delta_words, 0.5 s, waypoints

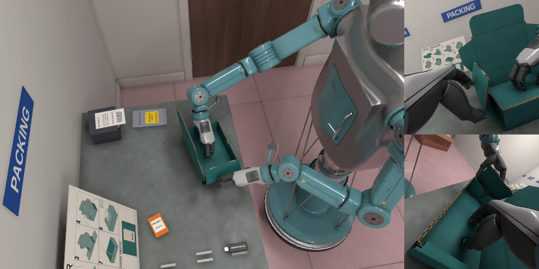R -8 1194 724, -7 100 -3, 27 -1 -96, 35, tips 15 23 124, 21 73 125, 4 75 125. L 75 1146 567, -45 84 31, 85 30 44, 66, tips 14 -6 124, 21 -87 125, 4 -87 125. Base. Camera 1211, -2 84 55, 100 2 0

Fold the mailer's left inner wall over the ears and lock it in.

R right 2 down 15 away 6 tipaway 1 open 4t500496501i501502501m500500500 L left 12 up 8 away 30 tipnear 14 cw 5 tipright 2 open 1t503501500i500500500m500500500 B500500500
